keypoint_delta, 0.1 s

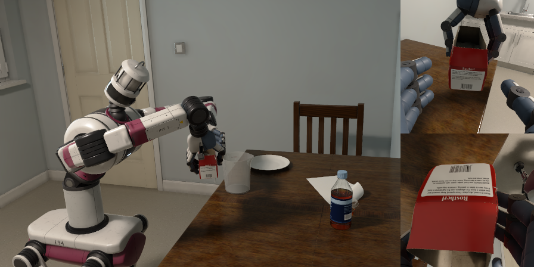R -9 518 1371, 12 91 40, -99 12 1, 61, tips 0 -42 145, 23 37 146, 0 37 146, -23 36 146. L -4 501 1498, 0 16 -99, -100 0 0, 85, tips 0 52 145, 23 -51 147, 0 -51 147, -23 -51 147. Camera 1488, -2 29 96, 100 6 0

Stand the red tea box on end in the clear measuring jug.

R500500500485501500515497500t500513498i500492499m500491499r500493499 L500505472507499499496498500t500496500i500501500m500501500r500501500
